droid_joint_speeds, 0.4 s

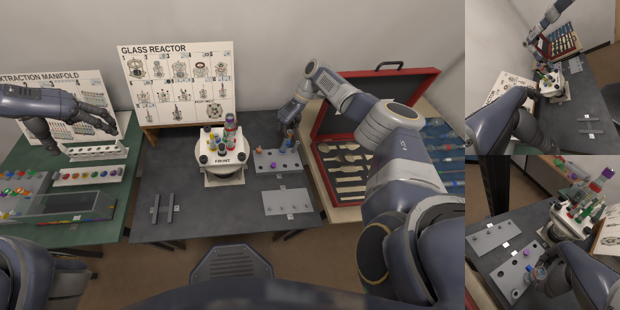R joints 27 76 -88 28 105 -96 -105, 554 -275 146, -11 -22 -97, -34 93 -17, 23, tips 15 26 125, 24 63 126, 6 65 126, -10 40 67, -21 39 60. L joints 80 79 -52 104 112 -100 -34, 369 296 404, 0 0 -100, -44 90 0, 96, tips 15 11 123, 24 -105 124, 6 -105 125, -10 -40 66, -22 -39 59. Torso joints 646. Base. Camera 103 -5 718, 53 -5 -84, -8 -100 0

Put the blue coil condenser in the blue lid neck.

[0.04, 0.03, 0.01, 0.07, 0.00, -0.03, 0.04, 0.95, 0.003, 0.036, -0.008, -0.003, -0.002, -0.003, 0.000, -0.022, -0.004, 0.000, 0.000, -0.011, 0.002, 0.000, -0.008, 0.00, 0.00, 0.00, 0.00, 0.00, 0.00, 0.00, 0.00, 0.000, 0.000, 0.000, 0.000, 0.000, 0.000, 0.000, 0.000, 0.000, 0.000, 0.000, 0.000, 0.000, 0.000, 0.000, 0.000, 0.000, 0.000, 0.000]
